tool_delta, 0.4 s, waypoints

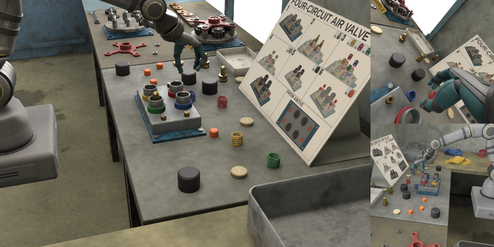R 0 454 1125, -1 100 -1, 90 1 44, 35, tips 12 15 104, 20 63 105, 5 63 105. Base. Camera 562, -1 49 87, 100 2 0

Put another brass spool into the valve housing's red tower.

R583655525499500501501t500500500i500500500m500500500 B500500500
